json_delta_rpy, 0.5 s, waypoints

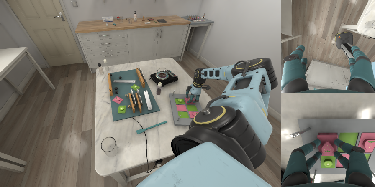R 259 -688 48, 0 0 -100, -71 71 0, 32, tips 19 -25 131, 19 23 131, -19 23 131, -19 -26 131. L 358 370 475, 0 0 -100, -19 -98 0, 112, tips 19 66 131, 19 -66 131, -19 -66 131, -19 66 131. Base. Head -43 46. Camera 111 -56 655, 51 -48 -71, -68 -73 0

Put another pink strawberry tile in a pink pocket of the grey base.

{"right": {"position": {"x": -1.3, "y": 0.0, "z": -10.2}, "grip": 0.16, "thumb": {"thumb_x": 0.1, "thumb_y": 14.4, "thumb_z": -4.7}, "index": {"index_x": 0.0, "index_y": -20.5, "index_z": -7.8}, "middle": {"middle_x": 0.0, "middle_y": -20.4, "middle_z": -7.9}, "ring": {"ring_x": 0.0, "ring_y": 21.4, "ring_z": -7.0}}, "left": {"position": {"x": 0.2, "y": -0.2, "z": 0.0}, "rotation": {"roll": -0.1, "pitch": 0.0, "yaw": 0.0}}, "base": {"forward": 0.1, "left": 0.0, "turn_left": 0.0}}
